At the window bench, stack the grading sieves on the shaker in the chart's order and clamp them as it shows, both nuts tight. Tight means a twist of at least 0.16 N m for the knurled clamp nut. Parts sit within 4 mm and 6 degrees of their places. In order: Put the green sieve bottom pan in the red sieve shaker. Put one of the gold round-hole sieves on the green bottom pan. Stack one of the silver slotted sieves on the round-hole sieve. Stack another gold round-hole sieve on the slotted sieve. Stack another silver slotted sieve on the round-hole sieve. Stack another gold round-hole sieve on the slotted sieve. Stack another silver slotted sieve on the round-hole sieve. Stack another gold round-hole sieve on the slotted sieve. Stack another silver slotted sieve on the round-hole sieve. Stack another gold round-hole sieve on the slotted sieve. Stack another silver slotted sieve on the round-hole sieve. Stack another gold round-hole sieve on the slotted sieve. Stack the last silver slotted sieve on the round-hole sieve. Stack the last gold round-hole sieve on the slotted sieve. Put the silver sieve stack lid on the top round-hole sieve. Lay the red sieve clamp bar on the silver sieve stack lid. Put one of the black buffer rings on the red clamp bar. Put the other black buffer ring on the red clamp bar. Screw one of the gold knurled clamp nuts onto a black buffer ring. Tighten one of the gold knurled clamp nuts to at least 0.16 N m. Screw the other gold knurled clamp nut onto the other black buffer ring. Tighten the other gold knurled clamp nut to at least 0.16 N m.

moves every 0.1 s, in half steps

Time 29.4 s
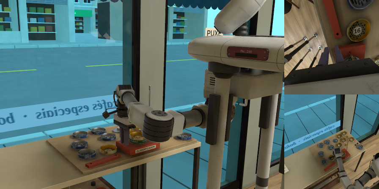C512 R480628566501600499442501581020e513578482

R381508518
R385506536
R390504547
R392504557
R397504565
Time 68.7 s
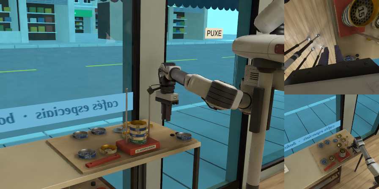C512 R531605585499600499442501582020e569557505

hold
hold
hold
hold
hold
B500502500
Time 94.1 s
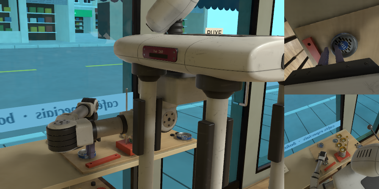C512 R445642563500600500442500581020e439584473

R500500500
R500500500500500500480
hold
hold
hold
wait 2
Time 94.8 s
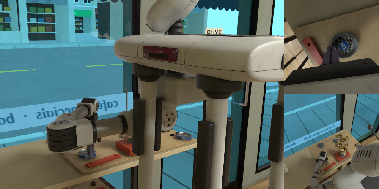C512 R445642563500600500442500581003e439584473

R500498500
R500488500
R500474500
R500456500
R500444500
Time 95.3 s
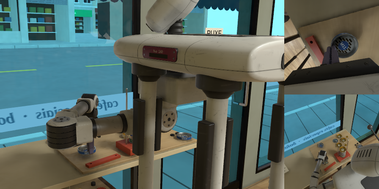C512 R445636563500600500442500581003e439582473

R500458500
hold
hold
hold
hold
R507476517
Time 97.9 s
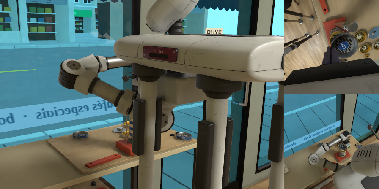C512 R503593589500600500442500581003e435544530

R504520496
R500508500
R500504500
hold
hold
hold
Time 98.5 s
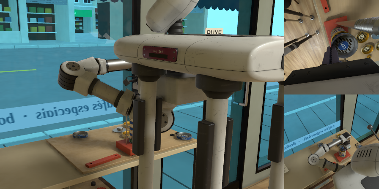C512 R503596589500600499442500581003e435545530

R500514500
R500526500
R500526498
R500520498
R500514500
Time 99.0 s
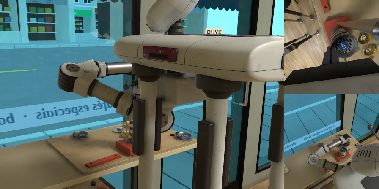C512 R503602588500600499442500581003e434547531

R500510500500500500517
R500506500
hold
hold
hold
hold
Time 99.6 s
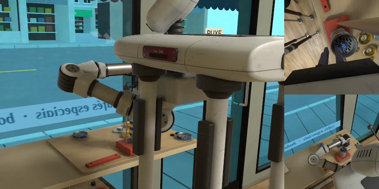C512 R503603588500600499442500581020e434548531

R500484500
R498468504
R494460525500506500500
R488462551500512500500
R479474582500518500500
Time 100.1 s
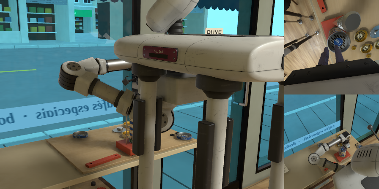C512 R502595593500600500445500584020e435546533

R472488601500522500500
R467508609500524500500
R465528607500524500500
R469544605502522500500
R473554603502520502500
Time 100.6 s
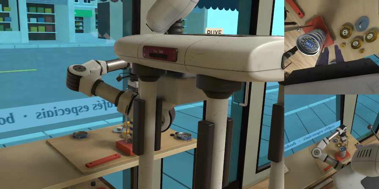C512 R494599620500600499463501593020e438551550

R478558600502518502500
R482562600502518500500
R486562600502516500500
R489562601502516500500
R489560601502516502500
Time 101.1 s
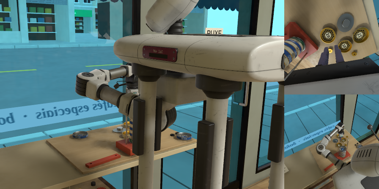C512 R489614645500600499477501597020e444561567

R489560601502516502500
R491562601502514500500
R490562595502512500500
R492560573502510502500
R496552549502508502500
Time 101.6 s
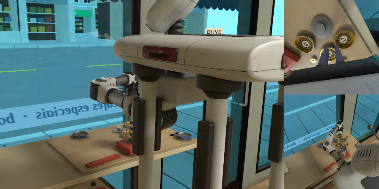C512 R486629668500600499489501599020e456571584

R498532524
R499514508
hold
hold
hold
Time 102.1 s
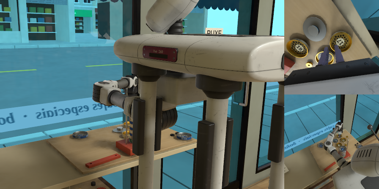C512 R486633671499600500490500600020e458573586

R502520498
R501540494
R501548494
R500536496
R500520500
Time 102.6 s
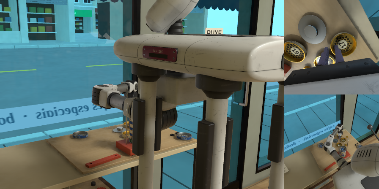C512 R486641670499600500490500600020e457577585

hold
R500500500
R500500500500500500480
hold
R500500500
hold
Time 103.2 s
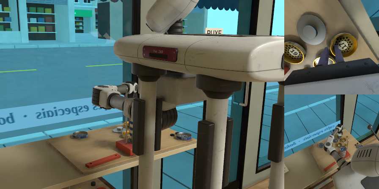C512 R486642670499600500490500600016e457577585

hold
hold
R500498500
R500488500
R500474500
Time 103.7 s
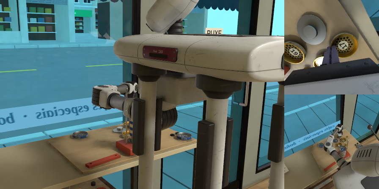C512 R486641670499600500490500600003e457577585

R500454500
R500444500
R500460500
R500484500
hold
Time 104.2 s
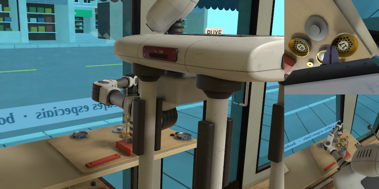C512 R486632670499600500490500600003e457572585

hold
hold
R504482474500496500500
R507462445500490500500
R509446419500486500500
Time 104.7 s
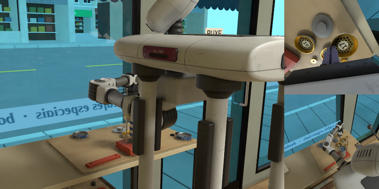C512 R487627663499600500486500599003e453570581

R510440409500486498500
R512438405500484498500
R514436402498484500500
R514436402498484500500
R514436402498484500500
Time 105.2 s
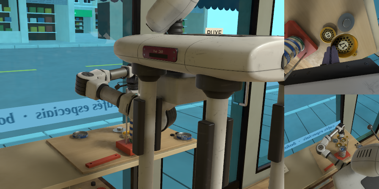C512 R491612639499600500473500596003e443560565

R512436403498482500500e473468436
R514436402498482500500e476468436
R516440402500482498500e480466433
R520442402500482498500
R523450398498480500500
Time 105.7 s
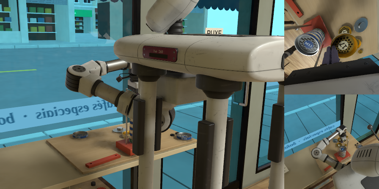C512 R495596615500600501458499591003e437551548

R527458395498478500500
R531466397498478500500
R530474401498480500500
R525490420498484500500
R519504442498488498500
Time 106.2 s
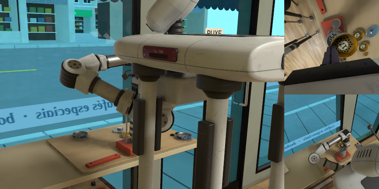C512 R502590591499600500443500582003e436544532

R511512469
R503512490
R500508498500500500500
R500504500
hold
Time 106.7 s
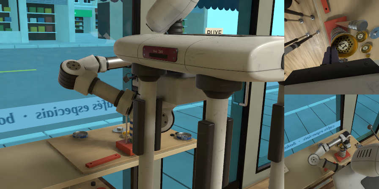C512 R503593589500600499442501581003e435544530

hold
hold
R500512500
R500526500
R502528500
R502520500
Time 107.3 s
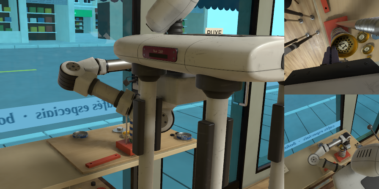C512 R503597589500600499442501581003e435546530

R500514500
R500510500500500500517
R500506500
hold
hold
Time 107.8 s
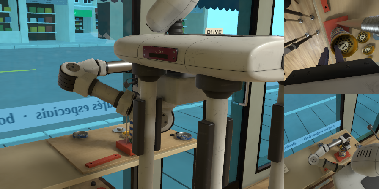C512 R503599589500600499442501581020e434546531

hold
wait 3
R500484500
R496468502
R483454517
R469450535
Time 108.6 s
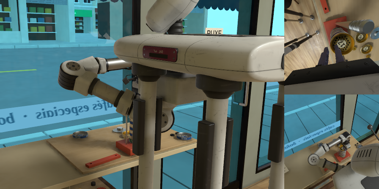C512 R502593590500600499442500581020e435545530

R446452553
R429458564
R415476565
R407498562
R404522552
